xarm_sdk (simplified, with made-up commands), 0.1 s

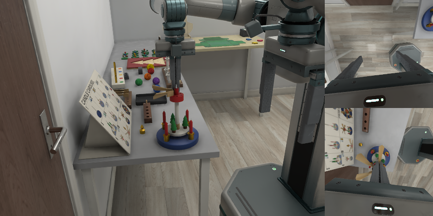R 534 17 195, 1 2 -100, -99 12 -1, 2. L 413 441 260, 0 0 -100, 0 -100 0, 128. Base. Camera 766 892 541, -18 -89 -42, -97 22 -4
right.set_servo_cartesian([533.8, 17.1, 195.1, -179.7, 1.1, -97.0])
right.set_gripper_position(13)
left.set_servo_cartesian([413.0, 441.4, 260.3, 179.9, 0.0, 0.0])
left.set_gripper_position(850)
base.move(0.0, 0.0, 0.0)

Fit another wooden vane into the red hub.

right.set_servo_cartesian([533.3, 16.5, 190.2, -179.8, 0.5, -97.0])
right.set_gripper_position(112)
left.set_servo_cartesian([414.1, 441.4, 260.0, 180.0, 0.1, 0.0])
base.move(0.2, 0.1, 0.0)
